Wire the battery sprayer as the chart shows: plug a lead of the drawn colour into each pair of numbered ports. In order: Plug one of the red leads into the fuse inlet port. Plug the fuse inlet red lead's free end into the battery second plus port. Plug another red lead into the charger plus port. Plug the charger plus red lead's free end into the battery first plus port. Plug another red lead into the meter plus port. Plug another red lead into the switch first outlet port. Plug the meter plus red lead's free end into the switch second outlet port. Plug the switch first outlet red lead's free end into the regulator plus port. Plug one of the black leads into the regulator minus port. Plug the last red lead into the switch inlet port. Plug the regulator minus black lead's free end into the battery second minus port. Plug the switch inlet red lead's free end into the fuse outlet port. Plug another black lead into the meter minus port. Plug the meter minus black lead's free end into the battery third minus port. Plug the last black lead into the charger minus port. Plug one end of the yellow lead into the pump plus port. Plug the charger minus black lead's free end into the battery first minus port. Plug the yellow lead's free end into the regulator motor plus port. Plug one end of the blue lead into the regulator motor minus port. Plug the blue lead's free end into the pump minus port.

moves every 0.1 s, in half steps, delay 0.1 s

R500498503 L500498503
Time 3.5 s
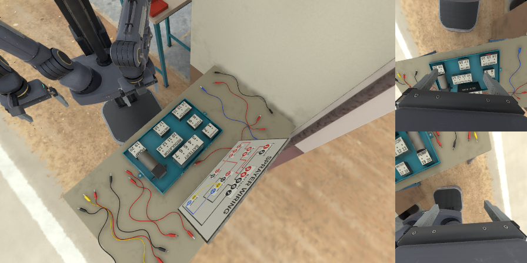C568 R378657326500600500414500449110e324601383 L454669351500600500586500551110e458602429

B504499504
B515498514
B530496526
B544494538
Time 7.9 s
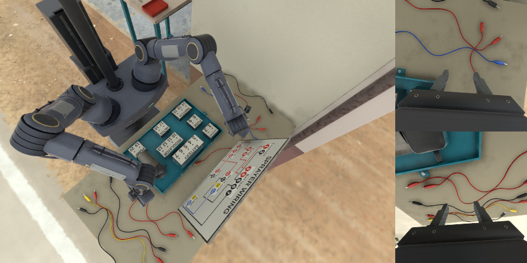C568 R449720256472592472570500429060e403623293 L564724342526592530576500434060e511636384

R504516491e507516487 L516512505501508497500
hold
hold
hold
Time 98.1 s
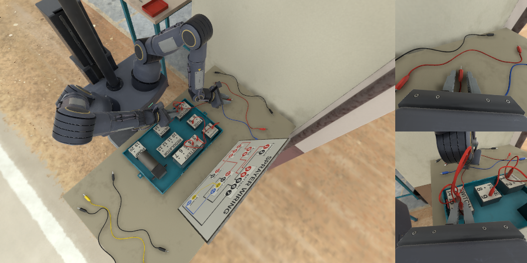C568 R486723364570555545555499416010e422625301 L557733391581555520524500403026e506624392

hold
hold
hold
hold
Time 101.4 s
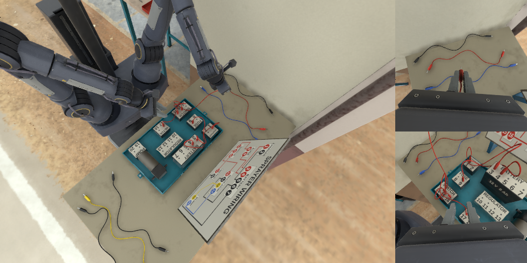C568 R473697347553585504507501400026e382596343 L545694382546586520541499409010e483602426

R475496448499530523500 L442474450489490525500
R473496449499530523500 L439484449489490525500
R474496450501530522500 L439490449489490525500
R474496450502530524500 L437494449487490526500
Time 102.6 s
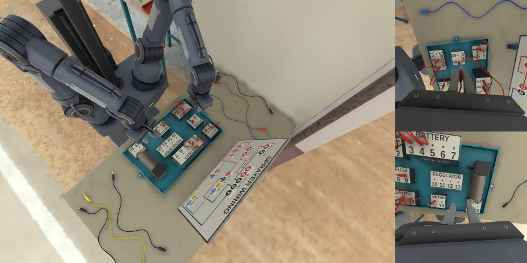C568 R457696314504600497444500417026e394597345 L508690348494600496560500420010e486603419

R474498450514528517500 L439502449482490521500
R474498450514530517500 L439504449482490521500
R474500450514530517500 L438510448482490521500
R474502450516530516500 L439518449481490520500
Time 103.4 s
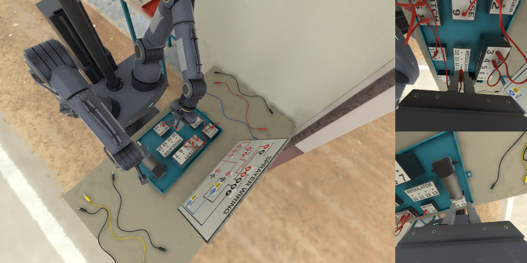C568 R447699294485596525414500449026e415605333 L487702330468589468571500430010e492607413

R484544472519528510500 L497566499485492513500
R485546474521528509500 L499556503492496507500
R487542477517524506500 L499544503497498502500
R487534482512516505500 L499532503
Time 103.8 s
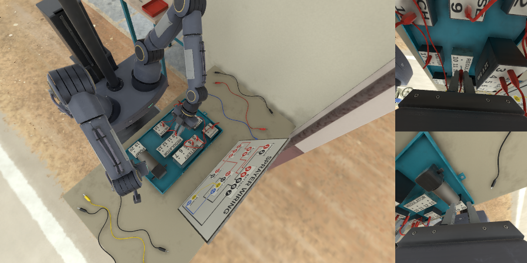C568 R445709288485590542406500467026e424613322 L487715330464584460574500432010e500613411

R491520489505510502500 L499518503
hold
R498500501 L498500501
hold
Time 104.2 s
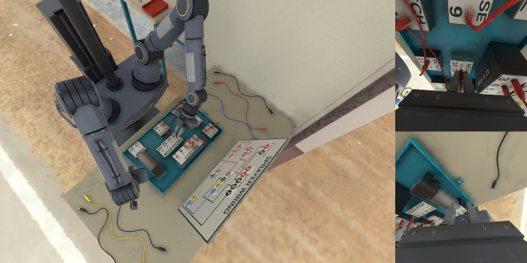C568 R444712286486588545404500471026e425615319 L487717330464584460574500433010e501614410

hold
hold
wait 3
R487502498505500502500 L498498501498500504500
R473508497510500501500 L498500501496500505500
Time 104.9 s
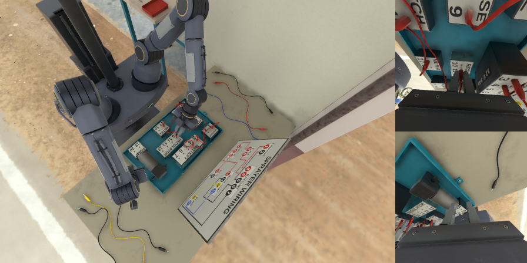C568 R443712286486588546404500471026e425616318 L487717330463584460574500432010e502614410

R455518493516502505500 L499504503
R442524491525502507500 L499506503
R436528488530502508500 L498508501
R433528487531502510500 L498508501
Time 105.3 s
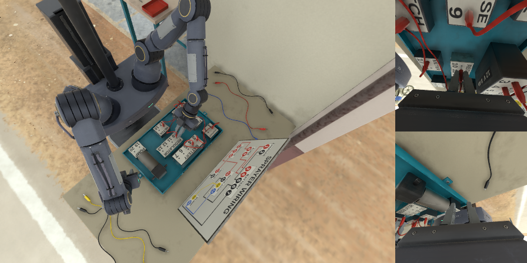C568 R432717284483578560404500472026e425622308 L487719330462583459574500432010e503615410

R431528488531504510500e508560436 L498508501
R432528490530504508500 L498508501
R438532491530502508500 L498508501
R447536496527502508500
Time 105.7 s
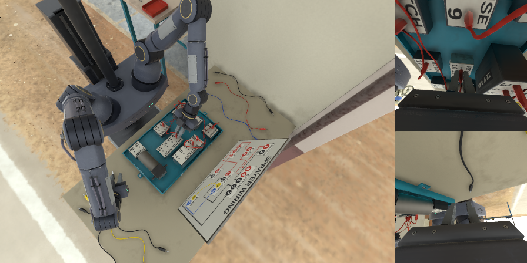C568 R418723281479561576403500474026e425635295 L487720330462583458574500433010e504616410

R467534503516502505500
R481530506508500502500
R494518506
R499506503500500500500
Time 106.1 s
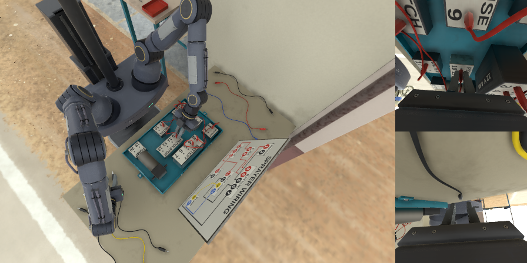C568 R413730282478554581403500474026e425642289 L487720330462583459574500432010e504616409

hold
hold
R499508503492498498500 L498510501
R499518503486498496500 L498518501502500499500
R499518503 L498522501
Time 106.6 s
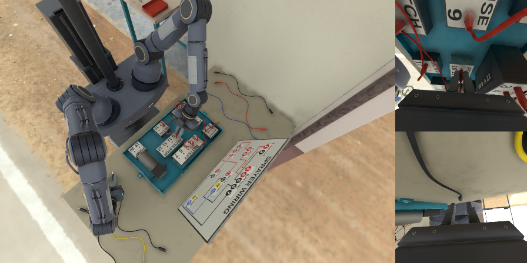C568 R414731282479557579403500474026e425641290 L487721330462583458574500432010e505617409

R499514503 L498524501
L498520501
hold
hold
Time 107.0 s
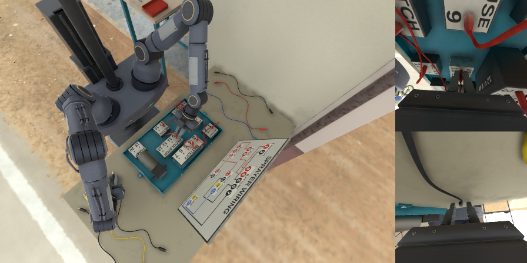C568 R414734282479559578403500474026e426641290 L487722330462582458574500432010e506617409

R500498500500500500474
hold
hold
hold
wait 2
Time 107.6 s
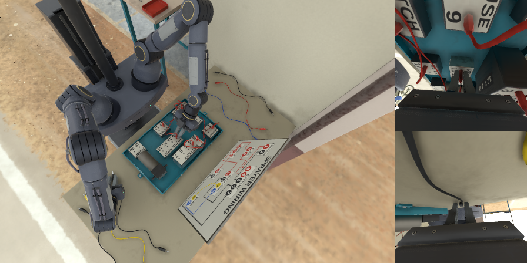C568 R414734282479559578403500474010e426642290 L487722330461582458574500432010e506618409

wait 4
L498514501
L498504501
L497498502
hold
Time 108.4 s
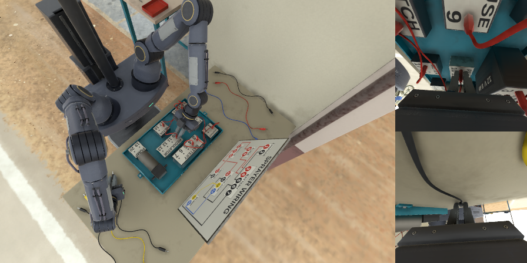C568 R414734282479559578403500474010e426641290 L487722330462583459574500432010e505617409

hold
hold
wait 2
L498498501500500500510
L498498501500500500507
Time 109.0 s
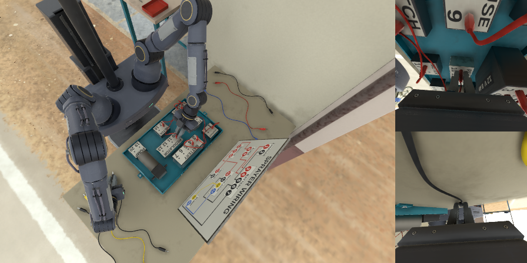C568 R414733282479559578403500474010e426641290 L487722330463583459574500433010e504616408

hold
hold
R500490500497498499500 L502490503
R502474496495494498500 L504474507
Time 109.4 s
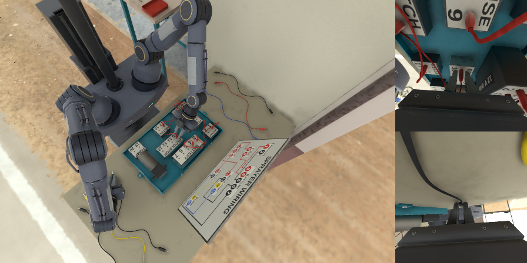C568 R414733282479560577404500473010e426641291 L487721330463583459574500433017e504616409

R509460500492488498500 L510452513503502498500
R516454505485478494500 L513434515508506493500
R525458511482470492500e516444560 L517418518513512486500
R533464518479468491500 L522406519517516481500
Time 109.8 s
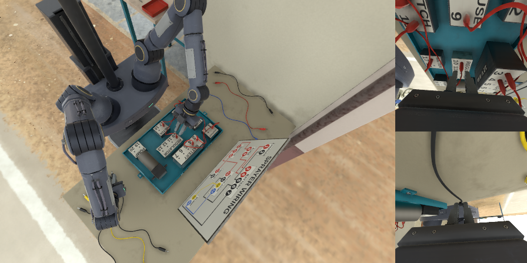C568 R417724283471568567409500460010e427630299 L490708333466587465571500429017e496609414

R537474525479468491500 L531406519521518477500
R540478526480468488500 L545408518523518476500
R541480527481468488500 L560422521522518474509
R541480527483468487500 L578442525520520475500
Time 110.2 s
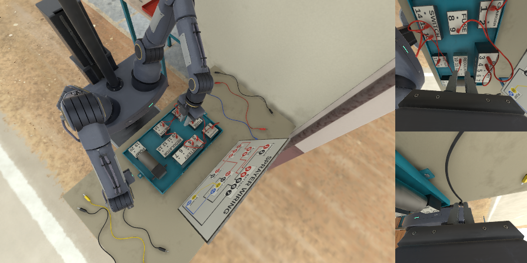C568 R425719288463579549420500439010e427620313 L499689337478596483561500421017e489605417

R540480530484468484500 L591462527519520473500
R541480527484468484500 L596476528518520471500
R539480528484468484500 L596486528517518472500
R539480528486468483500 L599494529516518471500
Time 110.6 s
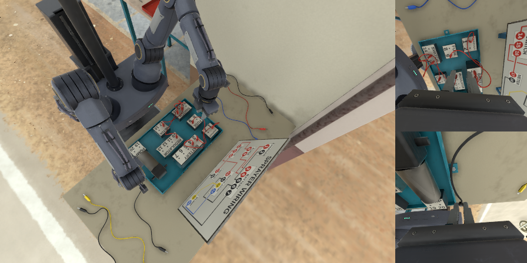C568 R434715294463588529437499422010e423611325 L519683342496600498549500413026e490606413

R539480528487468482500 L599498529516518471500
R541480527489468481500 L599500529515520469500
R538480527491468480500 L599500529512520468500
R539480528490468478500 L600502531512520468500
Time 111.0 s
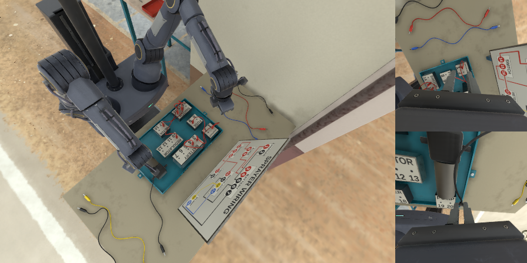C568 R443711299471595514457500410010e416605332 L541683348519598507536500407026e493608411

R539480528492468477500e468482529 L602504530512518468500e506506490
R541480527493468479500e470484524 L601508528509518467500
R541480527494468478500e467486514 L593520526506520467500
R539480528496468477500 L578544525506520467500
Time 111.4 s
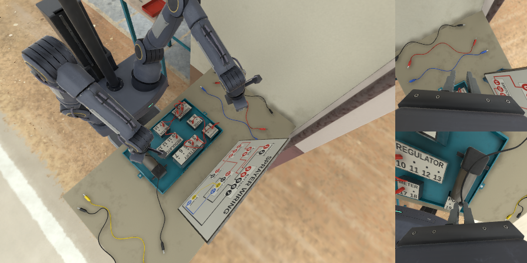C568 R452707305484599503480499402010e409601337 L562685354542590510523500403026e494609410

R539480528496468477500 L561570518506520467500
R538482527499468478500 L544588512506518467500
R539482528501468477500 L530594508503518469500
R540480526501468477500 L519586505500518472500
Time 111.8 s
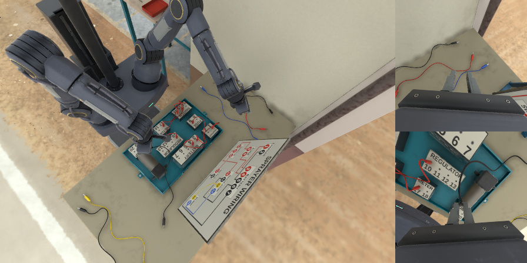C568 R461704311501600500503500400010e402599337 L573702358563577507510501401026e496612404

R539480528503468477500 L512572505499514478500
R539482528503468477500 L509554504499508487500
R541482527505468476500 L505532502501504493500
R538480527506468478500 L501514502
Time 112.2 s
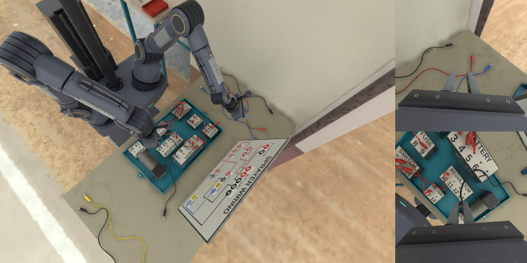C568 R470700317517598504527499404010e397599335 L576714358572570503503501400026e497616396

R538480527509468479500
R539482528509468479500
R535498526511468478500
R527520519512468480500
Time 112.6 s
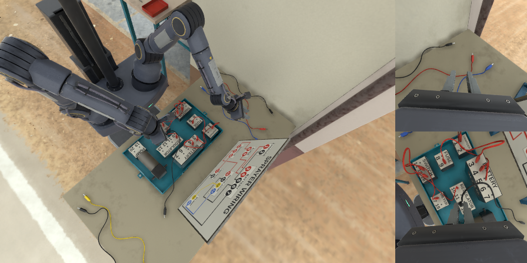C568 R478697322529594516549499413010e396600330 L576715358572570502503500400026e498616395

R516538512514468480500
R507546505514468480500 L498498501
R501554502513470483500
R498554501513474486500e532530447
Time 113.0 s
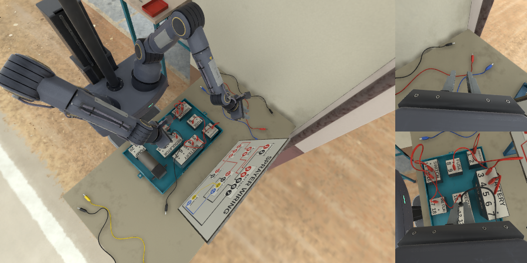C568 R480707324536588532567500426010e401604320 L576715358572570502503500400026e497616395

R497554502510480490500
R498546501
R498530501
R497512502
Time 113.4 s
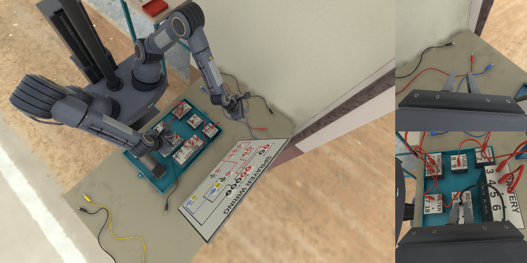C568 R480716324537584540573500432010e407609313 L576715358572570502503501400026e497616395

hold
hold
hold
R501502497 L511504496498502497500
R501504497502498496500 L524510489497502495500
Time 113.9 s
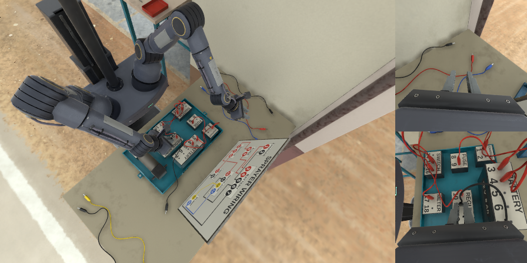C568 R480717324537584539573500432010e407610312 L576715358572569502503500400026e498616395

R501506497 L540518482500502491500
R499508498 L552522475500504488500
R498508501 L565528468500506484500
R499508503 L573530466499506482500
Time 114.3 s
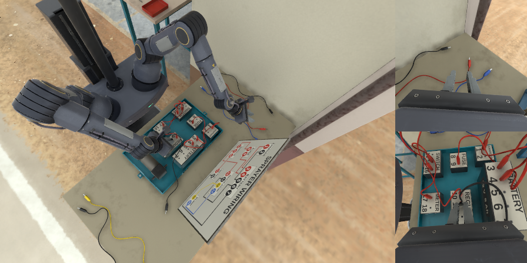C568 R481719323538583541574500433010e408611310 L586719354577564500500500400026e503624387

R499508503 L567534472499506482500
R498510501 L555536476498506485500
L535534485500504491500
L518526495500502496500
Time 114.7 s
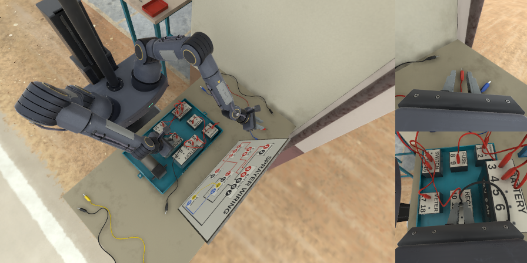C568 R481720323538583541574499433010e408612309 L599727348583555497496500400026e508637380

L504514500
hold
hold
L498498501
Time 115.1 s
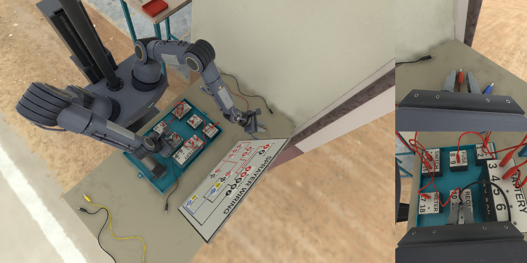C568 R481720323538583541574499433010e408612309 L600730347584555496496500400026e509638379

R497502499 L500500500
R497510499 L503508501
R497518499502500499500 L503514501502502499500
R497522499 L501516502
R498524501 L501512502
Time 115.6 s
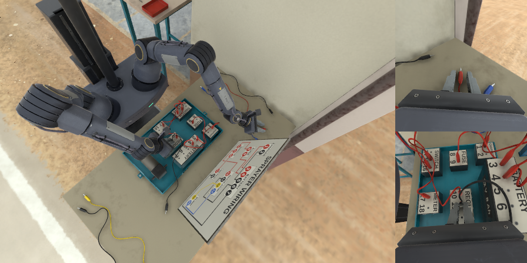C568 R481722323539582542574500433010e409613307 L601732347584554496495500400026e510641378

hold
R498520501
hold
L498498501500500500474
hold
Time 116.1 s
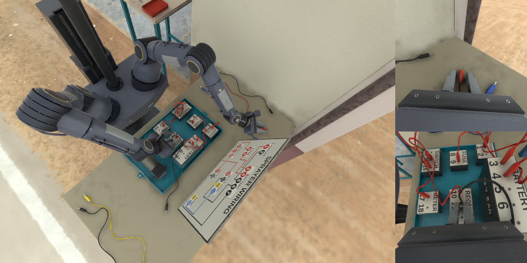C568 R481722323540581543574499433010e408614306 L601733347584554496495500400026e510642378

hold
hold
hold
hold
hold
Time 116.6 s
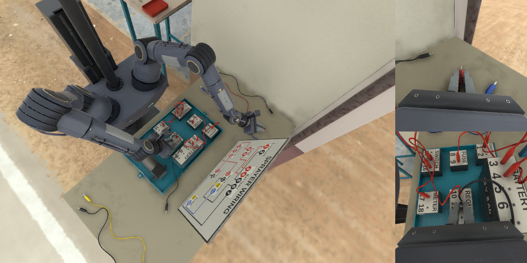C568 R481722323540581543574499433010e408614306 L601733347584554496495500400010e510642378

hold
R498514501
R498504501
R498498501
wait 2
